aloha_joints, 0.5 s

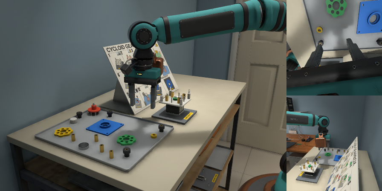R joints -49 7 92 0 81 119, 504 502 108, 0 0 -100, 94 33 0, 62. Base. Camera -6 1088 399, 62 -72 -32, -76 -65 0
[-0.848, 0.124, 1.601, 0.000, 1.417, 2.080, 0.57, 0.000, 0.000, 0.000]

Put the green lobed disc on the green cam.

[-0.917, 0.231, 1.566, 0.004, 1.343, 2.084, 0.65, 0.000, 0.000, 0.000]
